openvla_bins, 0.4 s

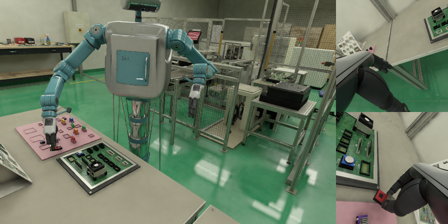R -560 164 1011, -6 94 34, 27 35 -90, 3, tips 15 33 124, 16 58 125, 7 44 63. L 124 -6 1071, -6 92 38, 20 -36 91, 96, tips 15 12 123, 21 -106 124, 4 -106 125. Base. Camera 622, 6 -92 -38

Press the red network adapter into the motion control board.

148 132 122 125 180 149 0 128 128 128 128 128 128 128 128 128 128 128 128 128 128 128 255 128 128 128 128 128 128 128 128 128 128 128 128
